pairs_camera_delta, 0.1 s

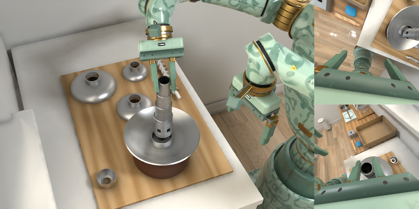R 20 -44 1018, 10 99 2, -99 10 -9, 32. L 217 44 954, 0 68 74, -52 -63 58, 110. Base. Camera 1045, 0 -68 -74

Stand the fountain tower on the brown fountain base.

R: position x=-2 y=+1 z=-2 rotation rx=-1.0 ry=+0.0 rz=+0.0 grip=-13 | L: position x=+0 y=+0 z=+0
